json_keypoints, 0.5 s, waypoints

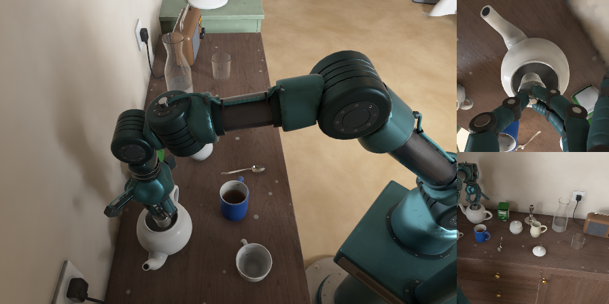R 506 490 162, 0 0 -100, 100 9 0, 3, tips 0 -14 144, 35 92 138, 12 7 146, -12 7 146, -35 92 138. Camera 126 655 820, 44 -47 -77, -73 -68 0
{"arm": {"points": [506.2, 489.9, 281.5, 494.4, 488.9, 161.6, 517.3, 490.9, 161.5], "thumb": [0.0, -14.5, 144.3], "index": [34.5, 91.6, 138.2], "middle": [11.5, 6.9, 146.2], "ring": [-11.5, 6.6, 146.3], "little": [-34.5, 92.3, 137.7]}}

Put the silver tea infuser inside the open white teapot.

{"arm": {"points": [507.0, 491.3, 230.0, 496.9, 490.7, 110.0, 516.8, 492.4, 110.0], "thumb": [0.0, -11.0, 143.0], "index": [34.5, 94.7, 135.8], "middle": [11.5, 5.6, 145.9], "ring": [-11.5, 4.4, 145.5], "little": [-34.5, 94.9, 135.2]}}
